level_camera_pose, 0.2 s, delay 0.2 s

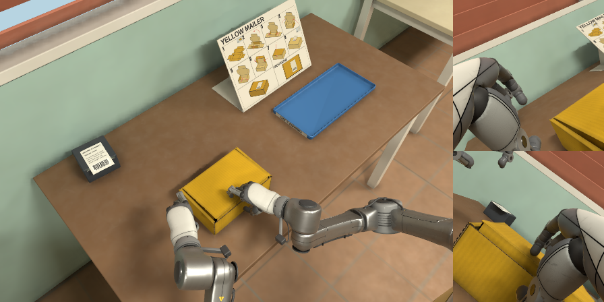R 32 1042 601, -49 81 33, -69 -59 42, 29, tips 14 19 123, 16 82 124, 7 47 81, -11 44 71. L -112 959 524, -6 79 60, 35 58 -73, 31, tips 14 -18 123, 17 -82 124, 7 -47 80, -11 -44 71. Base. Camera 1901, 0 79 61, 100 0 0
R508761400451581533431441542029t500500500i500500500m500500500r500500500 L472740381494579560535558427031t500500500i500500500m500500500r500500500 B500500500

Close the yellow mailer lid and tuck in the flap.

R509763401452582532431442543029t500499500i500498500m500499500 L472739380494580560536557426030t501499500i500501499r500500499
